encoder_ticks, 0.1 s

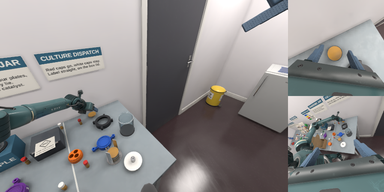R joints 114 60 -58 93 -45 92 5, 379 -205 580, 18 77 -62, 83 -45 -32, 110. L joints 77 43 -104 53 -95 33 17, 678 406 51, 57 2 -82, 1 -100 -1, 76. Torso joints 479. Base. Head 2 34. Camera 118 3 565, 83 3 -56, 4 -100 0
3342,2729,1389,3105,1536,3096,2109,110,2930,2539,869,2646,965,2424,2245,76,479,0,0,2048,2074,2438

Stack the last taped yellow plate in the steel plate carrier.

3342,2730,1389,3106,1536,3095,2109,110,2900,2521,873,2617,970,2400,2236,76,479,0,0,2048,2074,2438
